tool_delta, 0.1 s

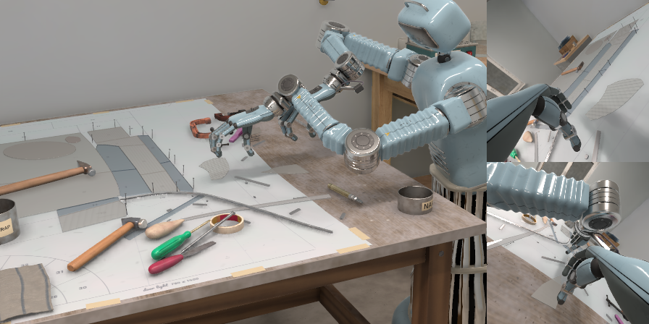R 145 650 1988, 0 100 0, -95 0 -30, 42, tips 16 57 128, 25 116 127, 6 116 127, -11 117 122, -28 119 106. L -56 671 1920, -6 100 -7, 100 6 6, 75, tips 16 -43 128, 24 -135 127, 7 -135 128, -11 -136 122, -28 -138 106. Camera 762, -2 34 94, 100 5 0

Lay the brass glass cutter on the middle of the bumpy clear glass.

R551497510500500495494t500506500i500497500m500499499r500500500l500500500 L456527497498501500499t500501500i500500500m500500500r500500500l500500500
